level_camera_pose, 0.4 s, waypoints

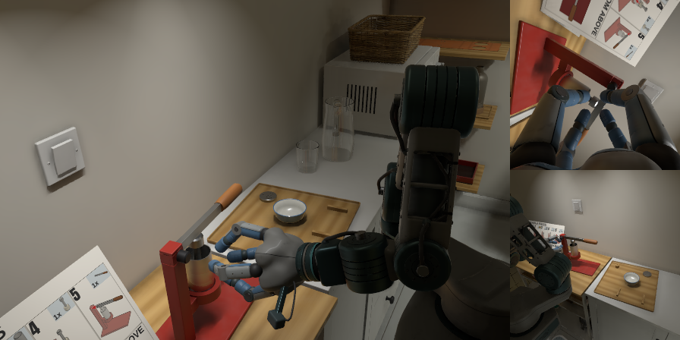R -73 512 640, -83 33 46, -13 -90 41, 31, tips 0 -25 158, 25 0 158, 0 25 157, -24 0 157. Camera 740, -2 46 89, 100 4 0
R482628410417533546487410541031t500500500i500500500m500500500r500500500

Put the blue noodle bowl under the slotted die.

R486634430437571533462435566030
